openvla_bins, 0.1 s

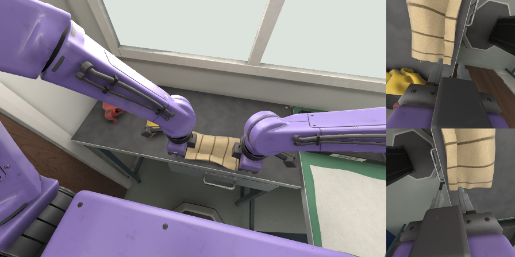R 153 114 513, -1 50 86, 22 -84 49, 38. L -36 76 536, 1 50 86, -22 84 -49, 37. Base. Head 12 58. Camera 1358, 0 -53 -85

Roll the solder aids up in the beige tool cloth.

138 123 130 132 118 135 154 137 124 130 128 128 128 153 128 128 128 128 128
